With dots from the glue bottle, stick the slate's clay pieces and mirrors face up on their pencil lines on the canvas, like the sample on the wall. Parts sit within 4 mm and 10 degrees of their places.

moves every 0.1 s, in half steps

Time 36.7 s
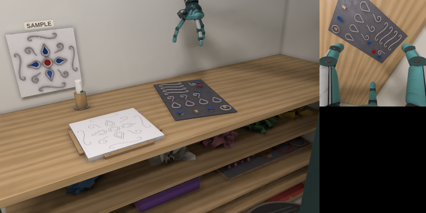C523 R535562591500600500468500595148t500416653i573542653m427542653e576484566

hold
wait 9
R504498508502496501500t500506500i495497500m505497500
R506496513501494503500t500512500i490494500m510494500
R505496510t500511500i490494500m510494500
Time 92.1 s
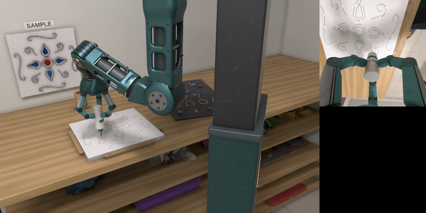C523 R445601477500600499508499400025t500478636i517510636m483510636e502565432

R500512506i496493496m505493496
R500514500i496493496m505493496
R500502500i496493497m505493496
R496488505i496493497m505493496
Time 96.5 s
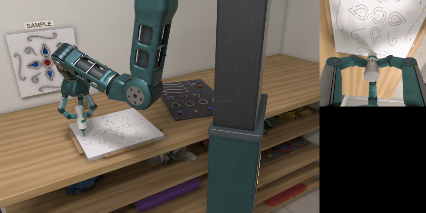C523 R427603482500600500515500401025t500478636i517510636m483510636e487564439

R491486529500506500500i496493496m505493496
R483492551500510500500i496493496m505493496
R486498544500510500500i496493496m505493496
R493504521i496493496m505493496
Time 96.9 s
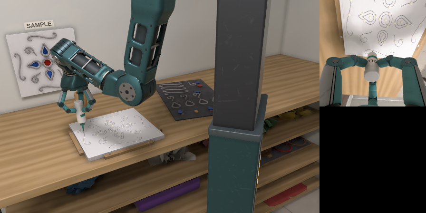C523 R425601490500600499509499400025t500478636i517510636m483510636e482562443

R498508506i496493496m505493496
R500508500i496493496m505493496
R501506498i496493496m505493496
Ri496493496m505493496
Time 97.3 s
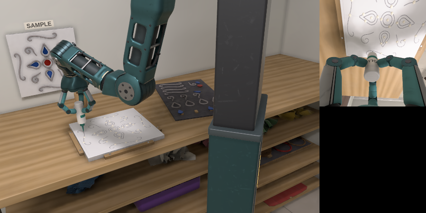C523 R425603490500600500509500400025t500478636i517510636m483510636e482562443

Ri496493496m505493496
Ri496493496m505493496
R500498500i496493497m505493496
R501494503i496493497m505493496
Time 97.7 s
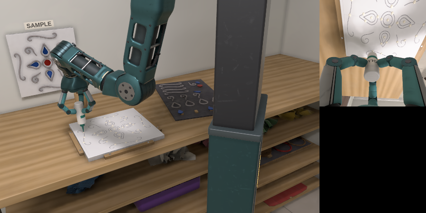C523 R425603491500600500509500400025t500478636i517510636m483510636e482562443

R504488508i496493496m505493496
R517490526i496493496m505493496
R528494549i496493496m505493496
R524498541500502500500i496493496m505493496
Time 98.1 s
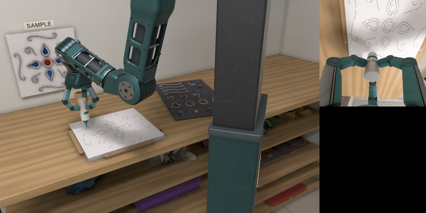C523 R428601496500600500509500400025t500478636i517510636m483510636e483562444

R512504521i496493496m505493496
R504512508i496493496m505493496
R502516501i496493496m505493496
R500504500i496493496m505493496
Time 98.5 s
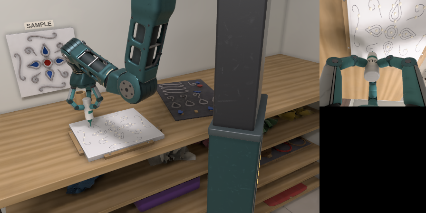C523 R430603499500600500508500400025t500478636i517510636m483510636e483562445

R499486504i496493496m505493496
R491482516i496493496m505493496
R483490526i496493497m505493496
R484500524i496493497m505493496
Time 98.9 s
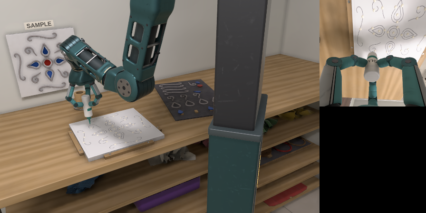C523 R428601502500600500508500400025t500478636i517510636m483510636e481561447

R492506512i496493496m505493496
R499512504i496493496m505493496
R502514501i496493496m505493496
R503502499i496493496m505493496
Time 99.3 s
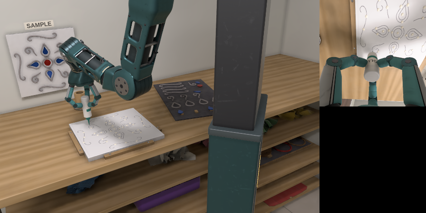C523 R427603504500600500508500400025t500478636i517510636m483510636e480561448

R504488499i496493496m505493496
R523484499i496493496m505493496
R542490499i496493496m505493496
R536498499i496493496m505493496
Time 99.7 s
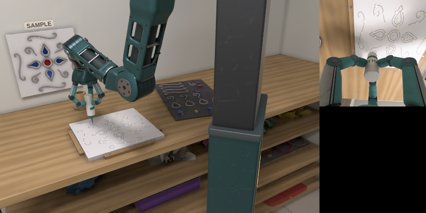C523 R432601504500600500508500400025t500478636i517510636m483510636e483562447

R519504500i496493496m505493496
R506512500i496493497m505493496
R500518500i496493497m505493496
R497506503i496493496m505493496
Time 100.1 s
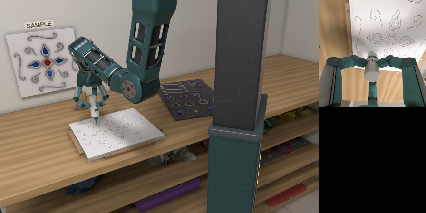C523 R434603504500600500508500400025t500478636i517510636m483510636e485562446

R496486511i496493496m505493496
R484482549i496493496m505493496
R472490586i496493496m505493496
R475498576i496493496m505493496
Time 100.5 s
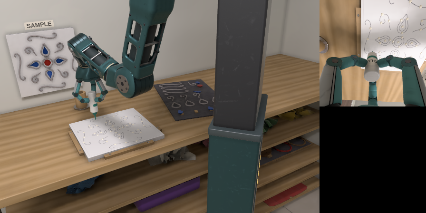C523 R431601514500600500508500400025t500478636i517510636m483510636e479559453

R487506540i496493496m505493496
R496512511i496493496m505493496
R501514498i496493496m505493496
R504502493i496493496m505493496
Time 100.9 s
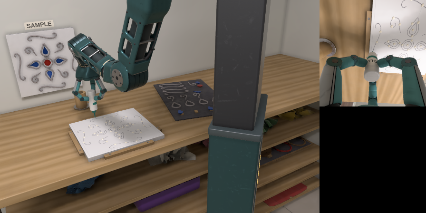C523 R429603519500600499508499400025t500478636i517510636m483510636e477558456

R506488487i496493497m505493496
R527484456i496493497m505493496
R552490418i496493496m505493496
R565496395i496493496m505493496
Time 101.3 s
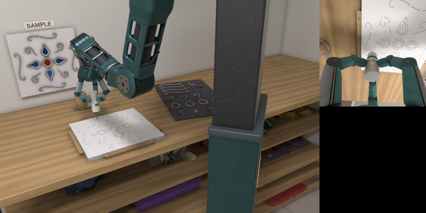C523 R435601510500600500508500400025t500478636i517510636m483510636e483561449

R566498393i496493496m505493496
R547502425i496493496m505493496
R522506465i496493496m505493496
R505514491i496493496m505493496
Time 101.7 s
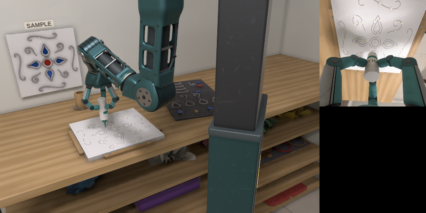C523 R445601493500600500508500400025t500478636i517510636m483510636e496565437

R500518500i496493496m505493496
R500506500i496493497m505493496
R508488494i496493497m505493496
R534482479i496493496m505493496
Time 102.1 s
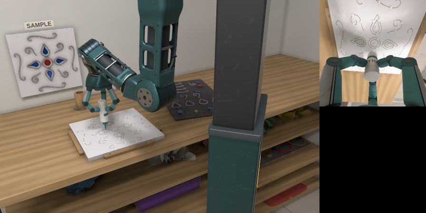C523 R446602493500600500508500400025t500478636i517510636m483510636e496565436

R562490465i496493496m505493496
R574496459i496493496m505493496
R572498458i496493496m505493496
R550502468i496493496m505493496
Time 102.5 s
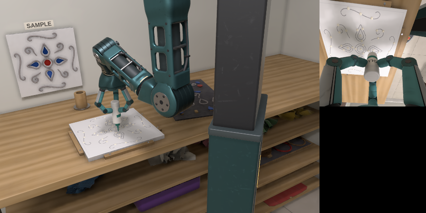C523 R460601484500600500508500400025t500478636i517510636m483510636e509564426

R524506485i496493496m505493496
R506510496i496493496m505493496
R500510500i496493496m505493496
R499506502i496493497m505493496
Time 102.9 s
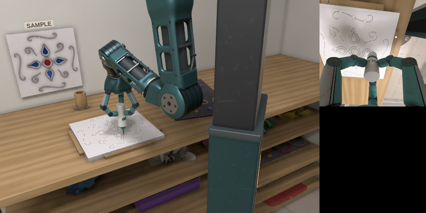C523 R463602482500600500508500400025t500478636i517510636m483510636e512564423

Ri497493497m505493496
R500500500i496493496m505493496
Ri496493496m505493496
Ri496493496m505493496
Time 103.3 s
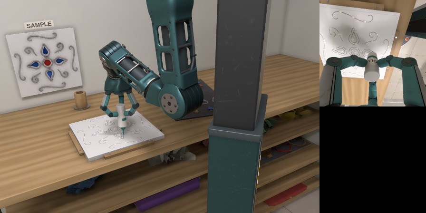C523 R463603482500600500508500400025t500478636i517510636m483510636e512564423

R498494499i496493496m505493496
R493488496500498500500i496493496m505493496
R467488479500496500500i496493496m505493496
R440494460500494500500i497493497m505493496
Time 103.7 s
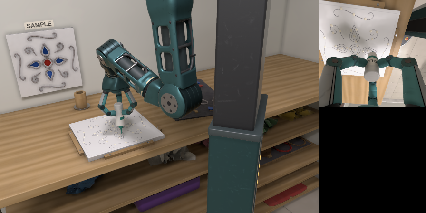C523 R460601480500600500509500400025t500478636i517510636m483510636e511564425

R425498451500492500500i497493497m505493496
R425498453500492500500i496493496m505493496
R446502466i496493496m505493496
R474506483497498501500i496493496m505493496
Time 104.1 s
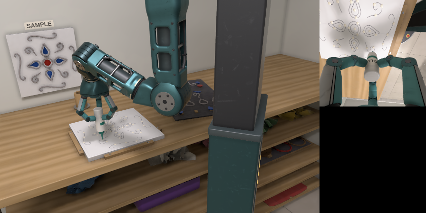C523 R445601471501600500514500401025t500478636i517510636m483510636e506565430

R494508494i497493497m505493496
R500508500i497493497m505493496
R502506501i496493496m505493496
Ri496493496m505493496
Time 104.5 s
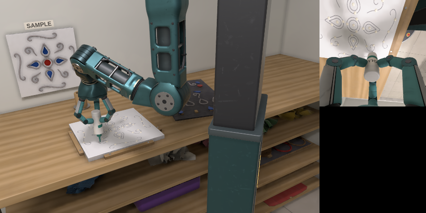C523 R444602470500600499515499401025t500478636i517510636m483510636e506565431

Ri496493496m505493496
R500500500i497493497m505493496
Ri497493497m505493496
R504494501i497493497m505493496
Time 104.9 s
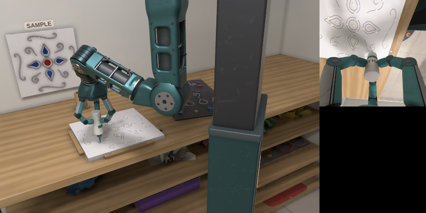C523 R445603470500600499515499401025t500478636i517510636m483510636e506565430

R509488505i496493496m505493496
R531490521502502501500i496493496m505493496
R559494540500506500500i496493496m505493496
R575496549500508500500i497493497m505493496
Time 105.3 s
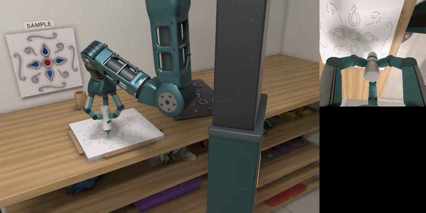C523 R453601476500600499512499401025t500478636i517510636m483510636e509565428

R575498549501508498500i497493497m505493496
R552502534501506498500i497493497m505493496
R524506516i496493496m505493496
R507510504i496493496m505493496
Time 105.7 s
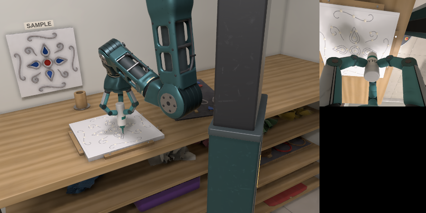C523 R463602482500600499508499400025t500478636i517510636m483510636e512564423

R502510501i496493496m505493496
R500506500i497493497m505493496
R500502500502502501500i497493497m505493496
Ri497493497m505493496
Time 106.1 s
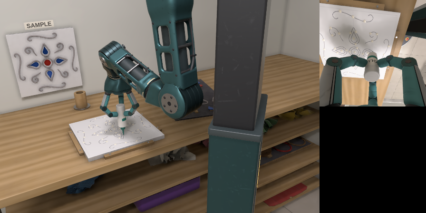C523 R463603482500600500508500400025t500478636i517510636m483510636e512564423

Ri496493496m505493496
R500498500i496493496m505493496
R500488500i497493497m505493496
R497478503500498500500i497493497m505493496
R483470520i497493497m505493496
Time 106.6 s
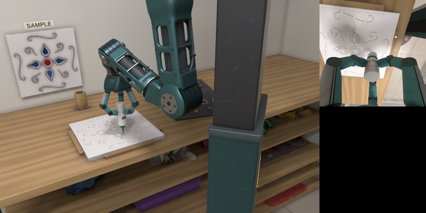C523 R463600482500600500508500400025t500478636i517510636m483510636e512564423

R468468540502496501500i496493496m505493496
R450470564501494503500i496493496m505493496
R438472583503492503500i497493497m505493496
R428472592505490504500i497493497m505493496
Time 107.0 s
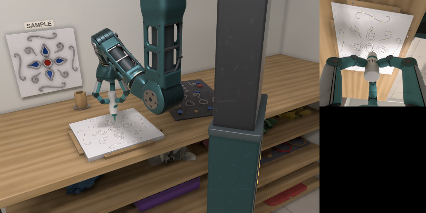C523 R453594495498600502512502401025t500478636i517510636m483510636e499565435

R426474594505490504500i497493497m505493496
R427474596505490504500i497493496m505493496
R427474596505490504500i497493496m505493496
R427474596506490502500i496493496m505493496
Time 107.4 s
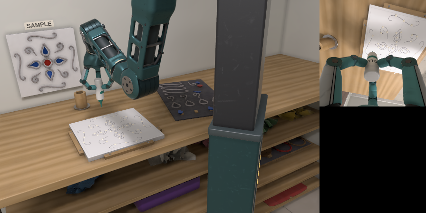C523 R437588516496600504520505402025t500478636i517510636m483510636e483560453

R425474596506490502500i496493497m505493496
R426474594507490504500i496493497m505493496
R426474594507490504500i496493497m505493496
R428476592505490504500i496493497m505493496
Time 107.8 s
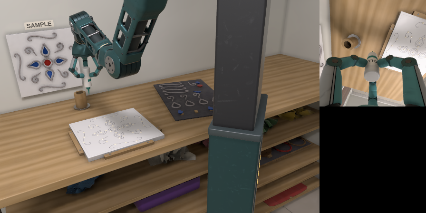C523 R421583538494600507527509404025t500478636i517510636m483510636e469550469

R432478587505490504500i496493497m505493496
R441480573505492504500i496493497m505493496
R454484559505494504500i496493496m505493496
R469490538505496504500i496493496m505493496
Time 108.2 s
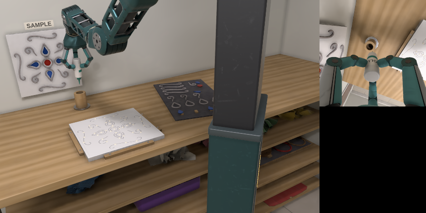C523 R408578555492599509533511406025t500478636i517510636m483510636e460535482

R481494521504498501500i496493496m505493496
R491496510502498501500i497493497m505493496
R497498503i497493497m505493496
Ri497493497m505493496
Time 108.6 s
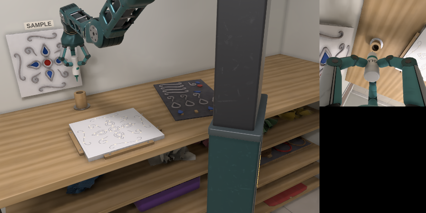C523 R406577558492599511534513407025t500478636i517510636m483510636e458531485

Ri496493497m505493496
Ri496493497m505493496
R501508498i496493496m505493496e501510498
R501524498i496493496m505493496e500524500
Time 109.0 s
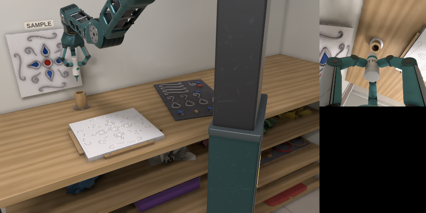C523 R406578558491599511534513407025t500478636i517510636m483510636e458532484

R500540500i496493496m505493496e500536500
R499548502i497493497m505493496e500542500
R500548500i497493497m505493496e500544500
R500544500i496493497m505493496e500542500
